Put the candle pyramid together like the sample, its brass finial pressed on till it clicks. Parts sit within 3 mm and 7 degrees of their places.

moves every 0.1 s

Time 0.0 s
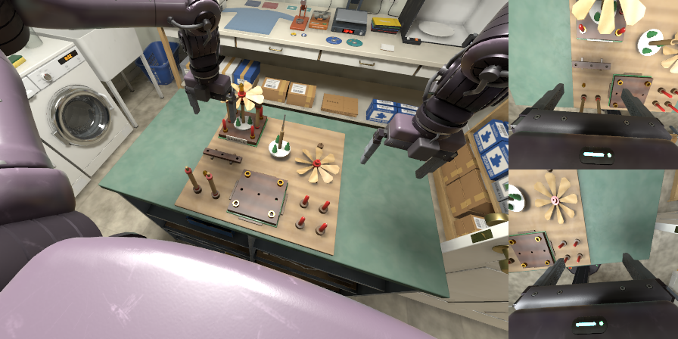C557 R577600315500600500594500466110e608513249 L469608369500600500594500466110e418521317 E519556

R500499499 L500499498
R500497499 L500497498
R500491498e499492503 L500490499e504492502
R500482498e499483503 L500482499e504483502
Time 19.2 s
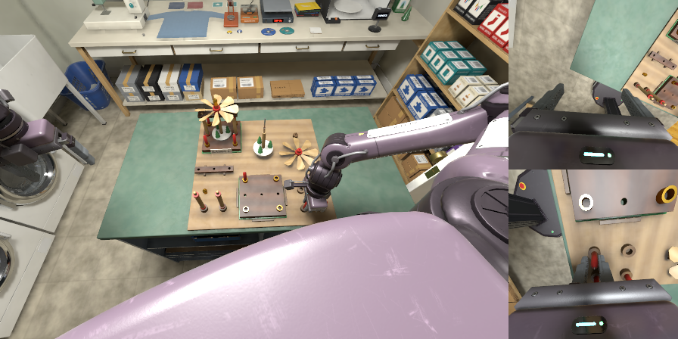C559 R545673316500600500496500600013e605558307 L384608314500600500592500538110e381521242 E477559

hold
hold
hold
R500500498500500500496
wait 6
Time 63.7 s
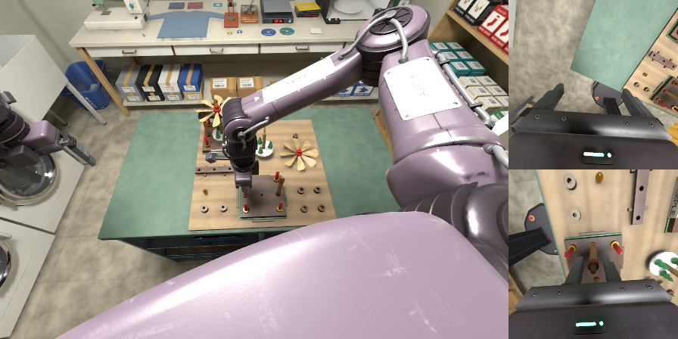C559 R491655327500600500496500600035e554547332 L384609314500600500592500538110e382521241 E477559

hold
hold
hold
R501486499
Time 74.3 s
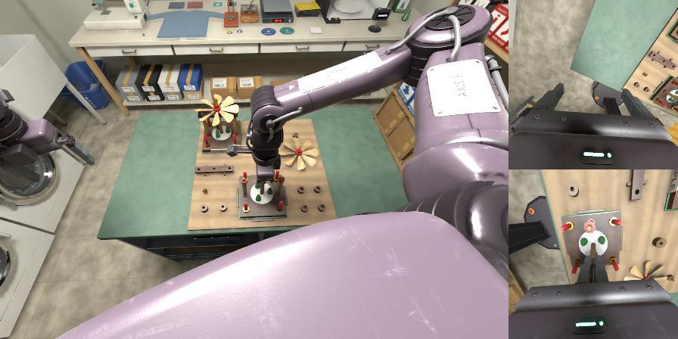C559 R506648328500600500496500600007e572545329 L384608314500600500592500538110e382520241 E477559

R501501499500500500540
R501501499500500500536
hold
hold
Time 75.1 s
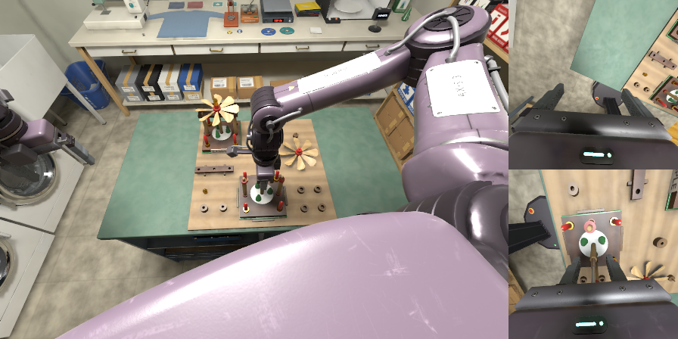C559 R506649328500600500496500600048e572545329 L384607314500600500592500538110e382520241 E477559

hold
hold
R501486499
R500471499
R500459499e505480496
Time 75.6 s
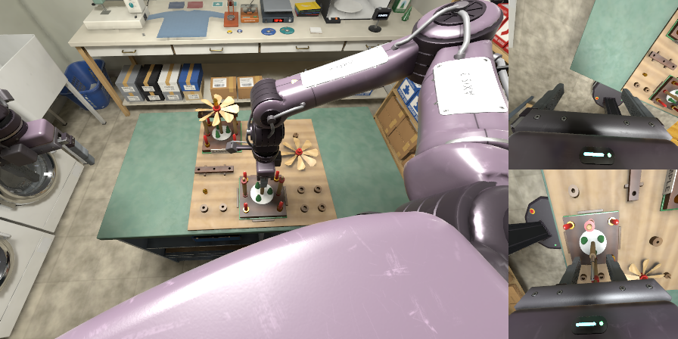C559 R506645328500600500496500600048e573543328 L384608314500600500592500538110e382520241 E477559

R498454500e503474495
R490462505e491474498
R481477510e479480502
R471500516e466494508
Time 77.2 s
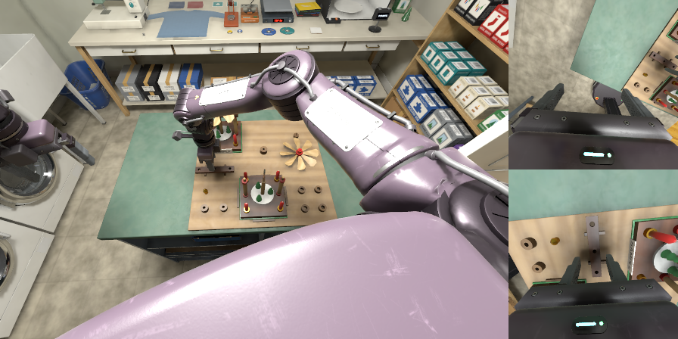C559 R459668356500600499496501600048e517561324 L385608314500600500592500538110e383520241 E477559

R502516501
R503507499
hold
hold
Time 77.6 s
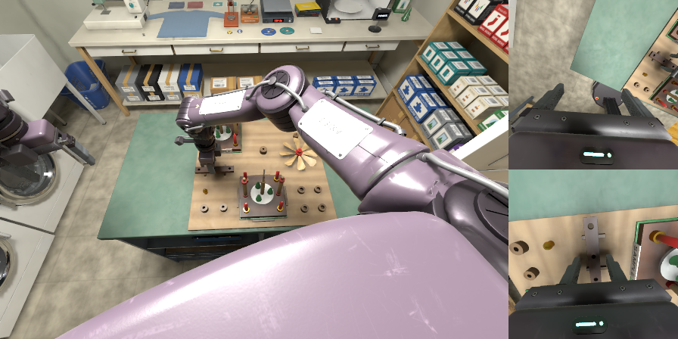C559 R459673356500600499496501600048e515564323 L385608314500600500592500538110e382520241 E477559

hold
hold
R502499499
R503499499
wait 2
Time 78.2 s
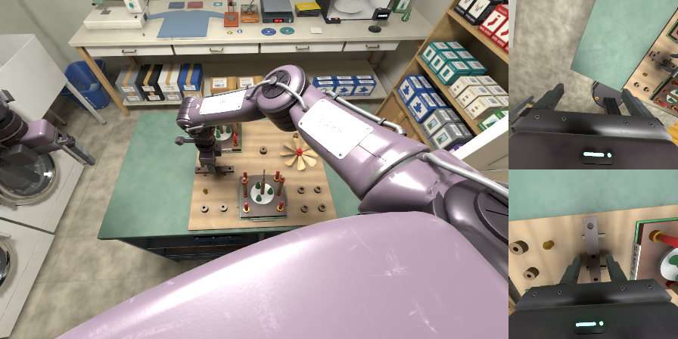C559 R459673357500600500496500600048e515564323 L385608314500600500592500538110e382520241 E477559

hold
R503509498
R504519498
R503519498
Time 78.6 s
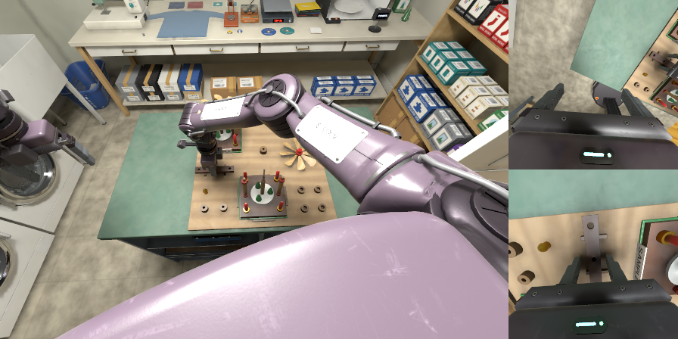C559 R459678356500600499496501600048e514568322 L385608314500600500592500538110e382520241 E477559

R502512499
R502506499
hold
hold
hold
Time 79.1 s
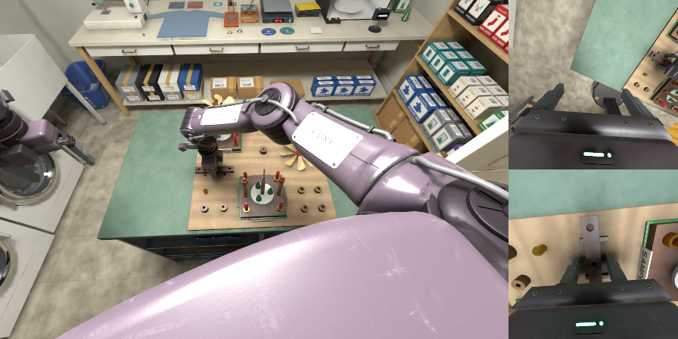C559 R459681356500600500496500600048e513571320 L385608314500600500592500538110e382520241 E477559

R503499499500500500464
hold
hold
hold
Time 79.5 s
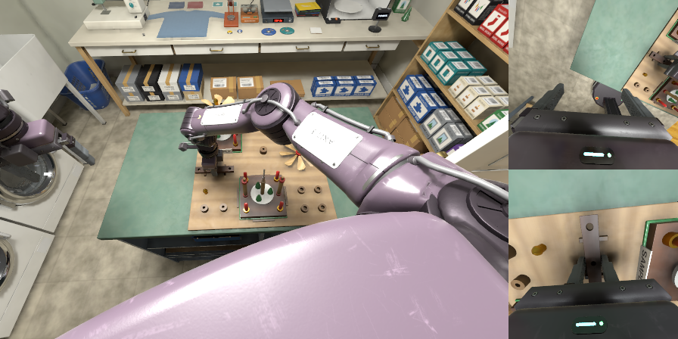C559 R460681357500600500496500600025e513571320 L385608314500600500592500538110e382520241 E477559

hold
hold
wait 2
R502492498
R503483498
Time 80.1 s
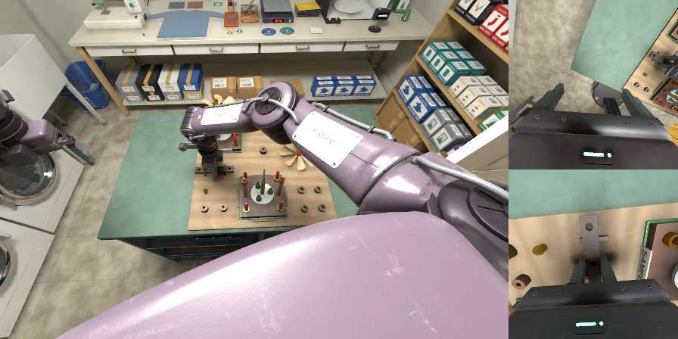C559 R460681356500600499496501600025e513570321 L385608314500600500592500538110e382520241 E477559

R506472497
R510463494
R518457490
R526457485
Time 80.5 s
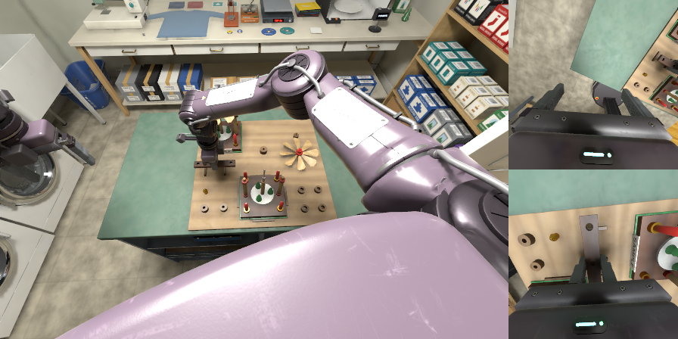C559 R462667355500600500496500600025e524558328 L385608314500600500592500538110e382520241 E477559

R532461481
R536465478e541475509
R538467477e540476505
R538467477e542480502
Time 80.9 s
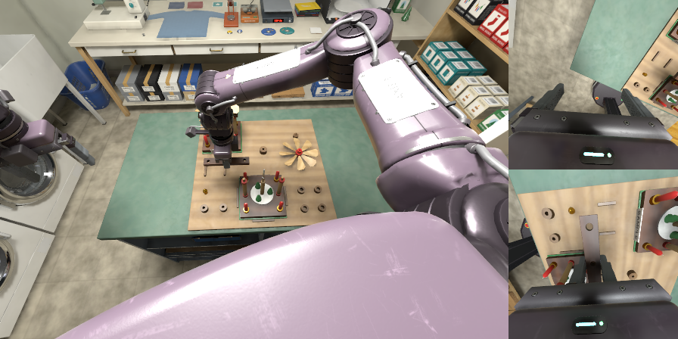C559 R478648345500600500496500600025e544546332 L385608314500600500592500538110e382520241 E477559

R538467478e542483499
R538468478e539483496
R538468478e538480492
R537469478e535477489
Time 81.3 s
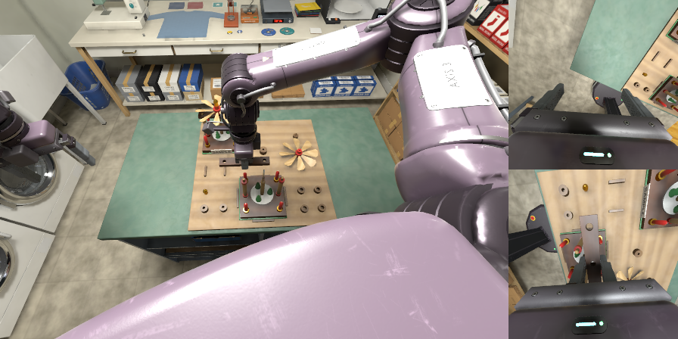C559 R494634336499600500496500600025e563538330 L384608314500600500592500538110e382521241 E477559

R534475479e531480488
R528483483
R520497488
R511508494
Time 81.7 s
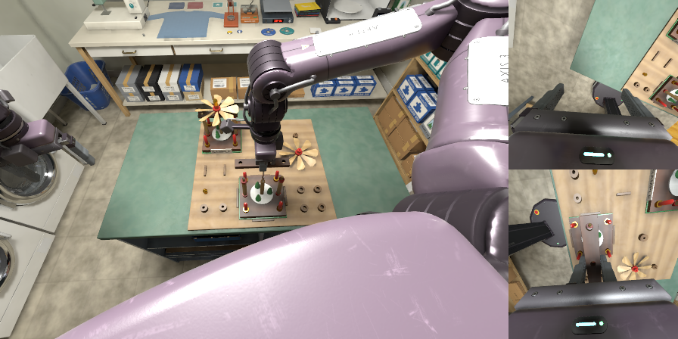C559 R506627329500600500496500600025e575533326 L384608314500600500592500538110e382521242 E477559

R504510497
R501506499
hold
R501500498
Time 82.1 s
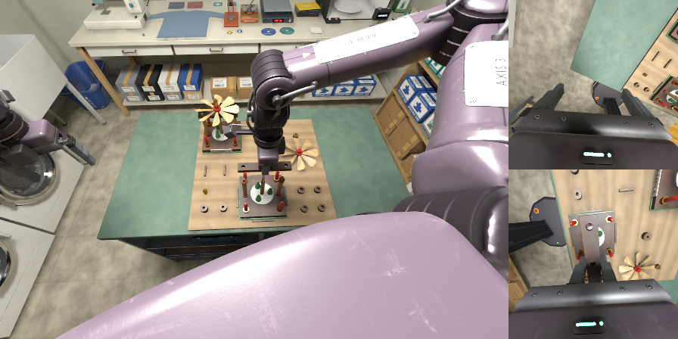C559 R507630328500600500496500600025e576534325 L384608314500600500592500538110e382520241 E477559

hold
hold
hold
hold
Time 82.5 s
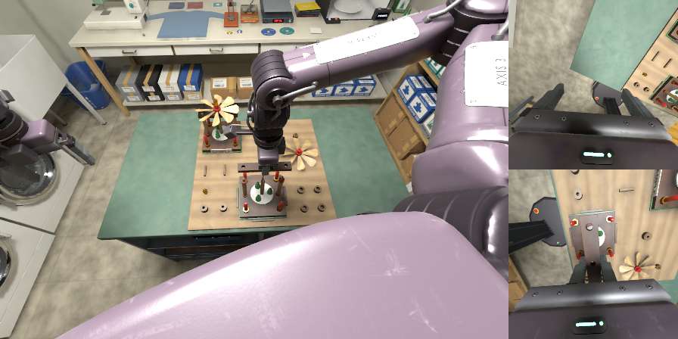C559 R507630328500600500496500600025e576534326 L384608314500600500592500538110e382520241 E477559

R499500499
R499500499
hold
hold
hold
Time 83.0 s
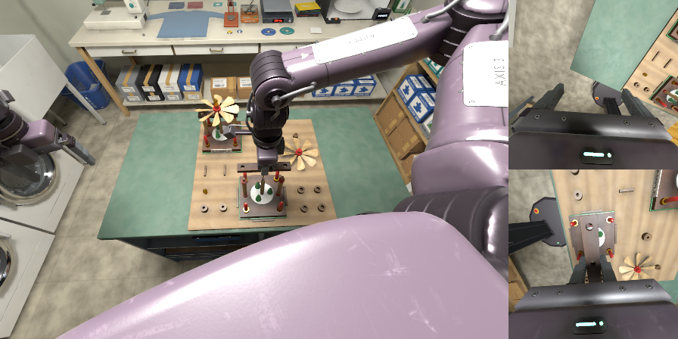C559 R506630328500600500496500600025e575534326 L384608314500600500592500538110e382520241 E477559

hold
hold
R501504500
R501510500
R501517499
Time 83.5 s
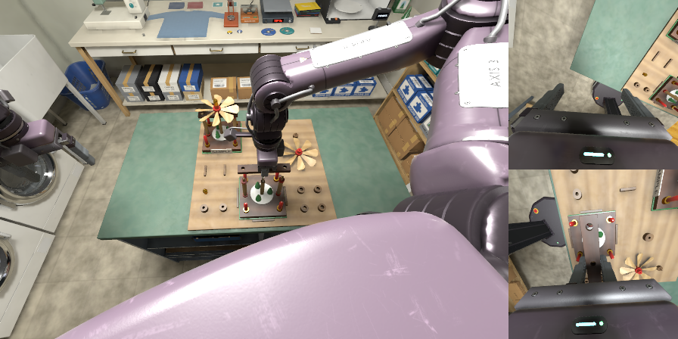C559 R506633328500600500496500600025e575536326 L384608314500600500592500538110e382520241 E477559

R500521499
R500522499
R501519499
R501513499e495504502
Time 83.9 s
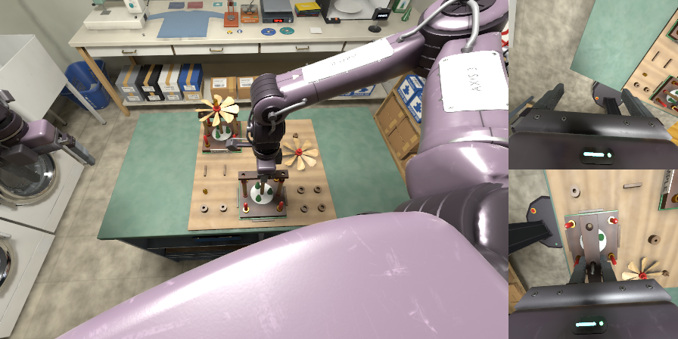C559 R506643328500600499496501600025e573540328 L384608314500600500592500538110e382520241 E477559

R501508499
R501506499
R501505499
hold
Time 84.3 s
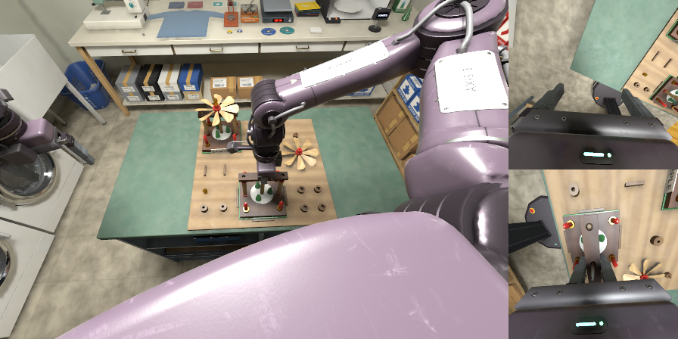C559 R506645328500600500496500600025e572541328 L384607314500600500592500538110e382520241 E477559

hold
hold
R500503499
R500507499
R501508499
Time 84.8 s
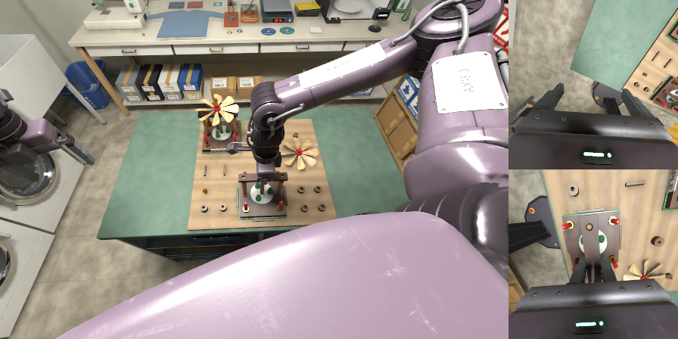C559 R506647328500600499496501600025e571542329 L384607314500600500592500538110e382520241 E477559

R501506499
R501503499
hold
hold
